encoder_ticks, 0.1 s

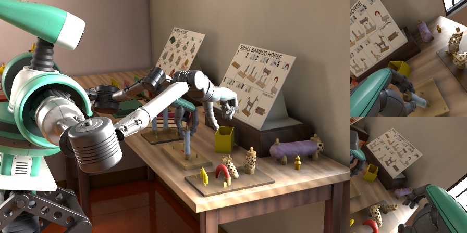R joints 61 87 -34 121 -90 46 -172, 533 -268 212, 30 16 -94, 83 44 34, 40, tips 15 19 124, 23 74 125, 6 75 125, -10 40 66, -21 39 59. L joints 78 16 -63 106 31 -107 74, 530 -19 103, 1 -1 -100, -99 -13 -1, 12, tips 15 -33 124, 25 -59 125, 6 -60 125, -10 -43 56, -22 -42 51. Torso joints 164. Base. Camera -107 -1527 635, 35 89 -28, 93 -38 -3
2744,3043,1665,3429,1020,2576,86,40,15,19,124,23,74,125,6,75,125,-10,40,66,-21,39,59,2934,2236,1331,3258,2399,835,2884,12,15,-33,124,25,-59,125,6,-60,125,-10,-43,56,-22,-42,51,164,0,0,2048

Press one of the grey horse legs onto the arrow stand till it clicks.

2744,3044,1665,3430,1021,2576,86,40,15,19,124,23,74,125,6,75,125,-10,40,66,-21,39,59,2934,2236,1333,3259,2399,836,2885,0,15,-36,122,24,-58,124,6,-59,124,-10,-43,55,-21,-42,51,164,0,0,2048
